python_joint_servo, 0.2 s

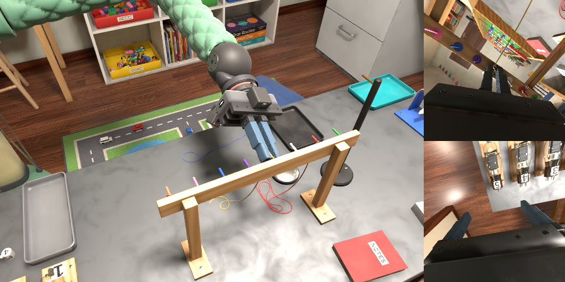R joints 85 11 -60 74 76 -116 58, 885 53 178, 0 0 -100, 0 100 0, 110. L joints 55 98 -56 97 120 -13 -3, 753 806 178, 96 -10 -24, 0 92 -39, 9. Torso joints 456. Camera 1037 585 586, -63 26 -73, 40 92 -1
right.servo_j([1.492, 0.198, -1.051, 1.290, 1.332, -2.022, 1.015])
right.gripper.move(0.110)
left.servo_j([0.960, 1.712, -0.983, 1.686, 2.094, -0.235, -0.051])
left.gripper.move(0.009)
torso.move(0.456)

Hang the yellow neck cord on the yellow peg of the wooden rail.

left.servo_j([0.960, 1.710, -0.982, 1.683, 2.094, -0.237, -0.052])
left.gripper.move(0.017)
